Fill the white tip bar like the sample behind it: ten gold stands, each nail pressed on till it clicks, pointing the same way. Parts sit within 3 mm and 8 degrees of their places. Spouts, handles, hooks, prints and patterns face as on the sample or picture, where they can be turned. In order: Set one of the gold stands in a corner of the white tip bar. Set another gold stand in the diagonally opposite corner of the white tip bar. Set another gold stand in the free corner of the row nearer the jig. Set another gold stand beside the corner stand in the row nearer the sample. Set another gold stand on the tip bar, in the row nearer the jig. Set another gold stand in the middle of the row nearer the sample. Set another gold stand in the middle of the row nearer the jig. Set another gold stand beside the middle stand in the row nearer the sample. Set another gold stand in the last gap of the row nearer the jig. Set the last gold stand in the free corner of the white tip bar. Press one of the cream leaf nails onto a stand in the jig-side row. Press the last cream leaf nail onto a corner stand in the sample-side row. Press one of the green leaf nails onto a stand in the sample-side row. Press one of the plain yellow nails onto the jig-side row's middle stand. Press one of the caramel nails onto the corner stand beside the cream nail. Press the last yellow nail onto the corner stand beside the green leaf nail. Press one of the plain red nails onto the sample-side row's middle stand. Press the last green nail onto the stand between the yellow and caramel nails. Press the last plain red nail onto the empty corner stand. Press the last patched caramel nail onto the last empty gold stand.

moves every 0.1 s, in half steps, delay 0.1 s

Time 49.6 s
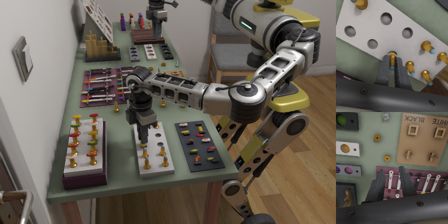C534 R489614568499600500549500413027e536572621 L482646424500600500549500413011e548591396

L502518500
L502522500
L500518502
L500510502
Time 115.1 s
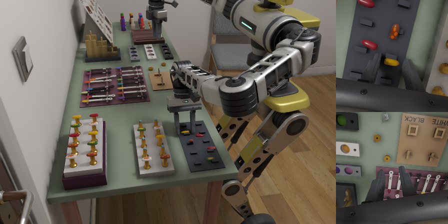C534 R489614568500600500549500413027e536572621 L517655444507594466402500480042e545589399

L500504500500500500467
hold
L498492500504500501500
L496470501508500501500
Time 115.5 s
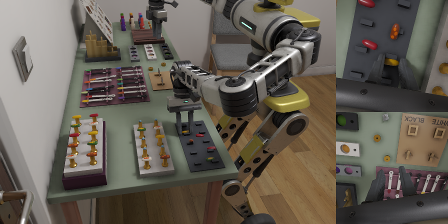C534 R489614568500600500549500413027e536572621 L517654444507594467402500480028e545589399

L486446502516500502500
L469430506523500505500
L447436507529500506500
L422458507533502507500
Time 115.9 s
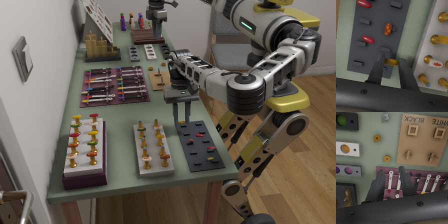C534 R489614568500600500549500413027e536572621 L511641445503598482402500480028e548584395

L406480505535502507500
L400494506533502509500
L402502506531502508500e483508518
L408508505525500506500
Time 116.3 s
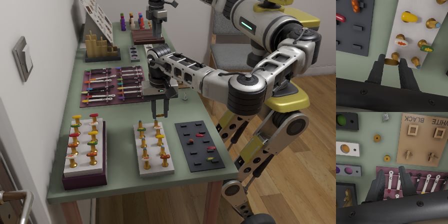C534 R489614568500600500549500413027e536572621 L493639446499600505402500482028e547585395

L425512501518500505500
L451520501
L474518500
hold
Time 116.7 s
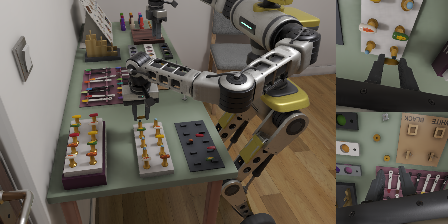C534 R489614568500600500549500413027e536572621 L479641446497599515402500482028e543587401

hold
hold
L500510500500502500500
L500520500
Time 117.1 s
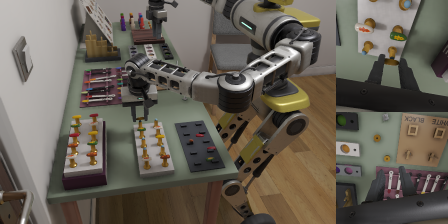C534 R489614568500600500549500413027e536572621 L478643446497599515402499482028e542588402

L502522500500502500500
L500518500
L502526498
L502534498
